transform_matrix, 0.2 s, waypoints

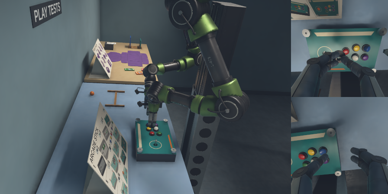R 191 -82 132, 0 0 -100, 9 -100 0, 56, tips 0 -37 146, 12 36 146, -12 36 147. L 164 92 153, 0 0 -100, 0 -100 0, 3, tips 0 12 145, 12 -9 146, -12 -9 146. Base. Camera 210 1088 820, 0 -89 -46, -100 -4 8
right matrix: 0.996 0.085 -0.002 0.191 0.085 -0.996 0.001 -0.082 -0.002 -0.002 -1.000 0.132; gripper: 0.056; thumb: 0.000 -0.037 0.146; index: 0.012 0.036 0.146; middle: -0.012 0.036 0.147
left matrix: 1.000 0.004 0.001 0.164 0.004 -1.000 0.001 0.092 0.001 -0.001 -1.000 0.153; gripper: 0.003; thumb: 0.000 0.012 0.145; index: 0.012 -0.009 0.146; middle: -0.012 -0.009 0.146
base: 0.000 0.000 0.000

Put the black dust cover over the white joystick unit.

right matrix: 0.996 0.085 -0.003 0.191 0.085 -0.996 0.001 -0.081 -0.003 -0.001 -1.000 0.132; index: 0.012 0.035 0.147; middle: -0.012 0.035 0.147
left matrix: 1.000 0.004 0.000 0.164 0.004 -1.000 0.001 0.092 0.000 -0.001 -1.000 0.153; gripper: 0.000; thumb: 0.000 0.006 0.142; index: 0.012 -0.003 0.143; middle: -0.012 -0.003 0.143
base: 0.000 0.000 0.104
